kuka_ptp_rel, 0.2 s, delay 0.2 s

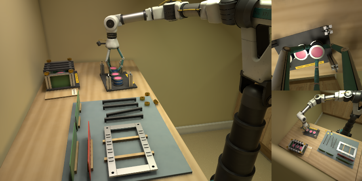R joints 67 79 -77 59 -89 79 -67, 466 -672 56, 0 0 -100, -69 -72 0, 48, tips 0 -30 198, 27 16 199, -27 15 199. Torso joints 424. Base. Camera 683 558 521, -26 -86 -44, -96 28 1

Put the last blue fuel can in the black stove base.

PTP_REL {A1 -0.38, A2 -0.28, A3 -0.08, A4 -0.36, A5 0.14, A6 -0.45, A7 -0.11}
GRIP(33.5)
